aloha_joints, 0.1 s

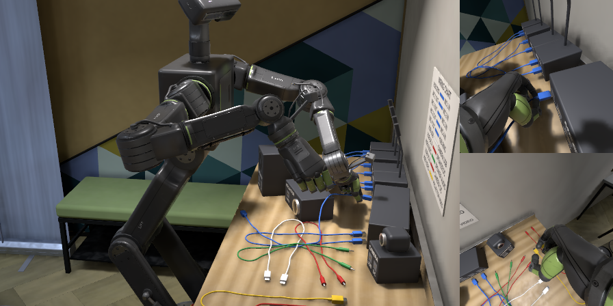R joints 123 96 -110 125 -109 74 -83, 417 -394 290, 29 47 -83, 59 -77 -22, 5, tips 18 32 106, 18 62 107, 7 43 74, -10 41 66, -21 39 59. L joints 79 4 -117 73 -122 95 -1, 534 97 31, 41 3 -91, 3 -100 -2, 0, tips 17 -39 105, 19 -52 107, 6 -45 68, -10 -40 59, -21 -40 54. Torso joints 460. Base. Camera 451 -1557 794, -20 92 -35, 98 21 0
[1.371, 0.065, -2.044, 1.267, -2.138, 1.653, -0.015, 0.00, 0.017, -0.039, 0.105, 0.019, -0.052, 0.107, 0.006, -0.045, 0.068, -0.010, -0.040, 0.059, -0.021, -0.040, 0.054, 2.149, 1.677, -1.924, 2.184, -1.894, 1.283, -1.445, 0.05, 0.018, 0.032, 0.106, 0.018, 0.062, 0.107, 0.007, 0.043, 0.074, -0.010, 0.041, 0.066, -0.021, 0.039, 0.059, 0.460, 0.000, 0.000, 0.000]

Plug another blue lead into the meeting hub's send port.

[1.368, 0.034, -2.028, 1.204, -2.133, 1.649, -0.029, 0.00, 0.020, -0.054, 0.094, 0.023, -0.034, 0.095, 0.006, -0.045, 0.065, -0.010, -0.041, 0.057, -0.021, -0.041, 0.052, 2.147, 1.675, -1.926, 2.179, -1.894, 1.279, -1.446, 0.05, 0.018, 0.032, 0.106, 0.018, 0.062, 0.107, 0.007, 0.043, 0.074, -0.010, 0.041, 0.066, -0.021, 0.039, 0.059, 0.460, 0.000, 0.000, 0.000]
